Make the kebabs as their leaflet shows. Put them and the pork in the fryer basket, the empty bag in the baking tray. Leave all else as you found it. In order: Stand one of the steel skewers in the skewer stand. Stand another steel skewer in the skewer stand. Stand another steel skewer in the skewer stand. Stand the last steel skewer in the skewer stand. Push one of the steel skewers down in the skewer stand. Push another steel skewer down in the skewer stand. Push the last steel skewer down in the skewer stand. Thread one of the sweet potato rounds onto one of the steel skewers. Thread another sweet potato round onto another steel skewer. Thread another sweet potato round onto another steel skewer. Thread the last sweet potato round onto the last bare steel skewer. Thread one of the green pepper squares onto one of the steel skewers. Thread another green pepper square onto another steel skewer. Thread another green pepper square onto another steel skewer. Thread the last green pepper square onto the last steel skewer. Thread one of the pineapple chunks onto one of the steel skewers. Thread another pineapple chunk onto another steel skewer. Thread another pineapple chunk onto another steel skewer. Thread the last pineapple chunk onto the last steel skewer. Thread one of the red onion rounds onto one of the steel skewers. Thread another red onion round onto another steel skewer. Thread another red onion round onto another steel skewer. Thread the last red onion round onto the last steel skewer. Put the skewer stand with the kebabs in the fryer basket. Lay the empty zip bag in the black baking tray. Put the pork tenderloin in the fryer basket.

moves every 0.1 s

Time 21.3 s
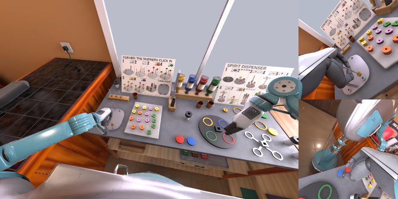C549 R591605296500600500411500454010t515529624i516565625m506544574e628568244 L442634324498600510485509402000t518462606i519448608m506455563e381580253 E509549

L498504492t502484490i503515489m500500499
Lt501488493i502512492m500499498
L500501500t501491494i502510493m500499499
hold
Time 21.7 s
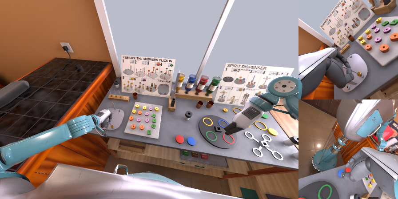C549 R591605296500600500411500454010t515529624i516565625m506544574e628568244 L442635323498600509485509402000t518463606i519449608m506454561e380579252 E509549

Lm500501501
hold
hold
hold
hold
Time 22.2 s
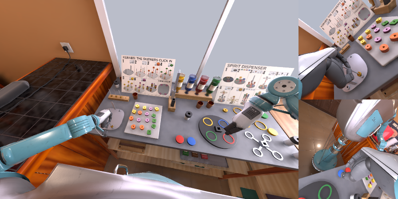C549 R591605296500600500411500454010t515529624i516565625m506544574e628568244 L442635323497600509485509402000t518463606i519449608m506455562e380579252 E509549

L500501500502500501500
L500503499504500502500
L500504498504500503500
L500503499504500503500
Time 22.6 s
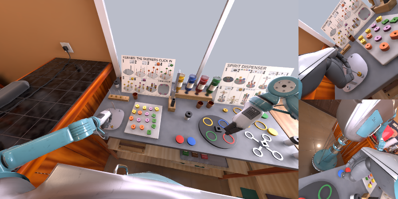C549 R591605296500600500411500454010t515529624i516565625m506544574e628568244 L442636323494599514485513402000t518463606i519449608m506455562e381581250 E509549

L500503501
L499504502
L499504502
L499503502
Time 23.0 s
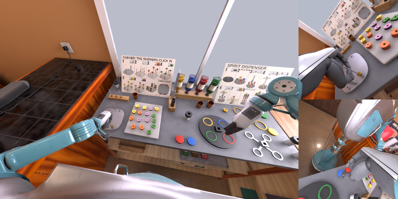C549 R591605296500600500411500454010t515529624i516565625m506544574e628568244 L441637323493599516484514402000t518463606i519449608m506455562e381582250 E509549

L499502501
L500502501
L500502500
L500503499
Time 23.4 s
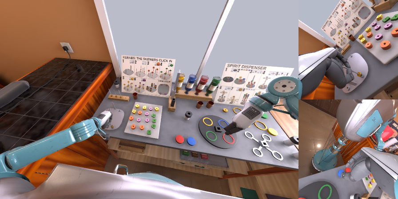C549 R591605296500600500411500454010t515529624i516565625m506544574e628568244 L441638324493599516484515402000t518463606i519449608m506455562e382582250 E509549

Lt502488494i502511493
L500503499t502486492i503513491
Lt502484491i503515489
Lt503482489i504517487
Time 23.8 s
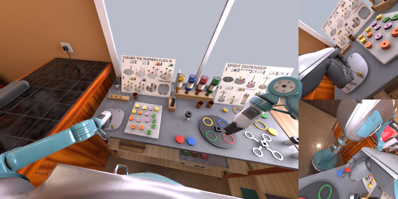C549 R591605296500600500411500454010t515529624i516565625m506544574e628568244 L441638324493599516484515402000t518463606i519449608m506455562e382582250 E509549

L500502499t504479487i505519485
L500495499
L500489499t503479486
L500489500t503481487i505518485
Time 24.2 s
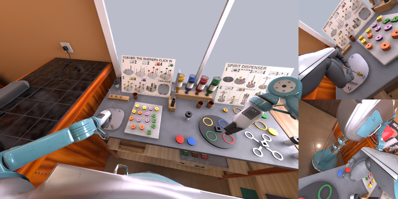C549 R591605296500600500411500454010t515529624i516565625m506544574e628568244 L442635323493599516484514402000t518462606i519448608m506455562e381581250 E509549

Lt502484490i504515488
Lt502488493i503512492m500499499
Lt501491495i502510494
hold
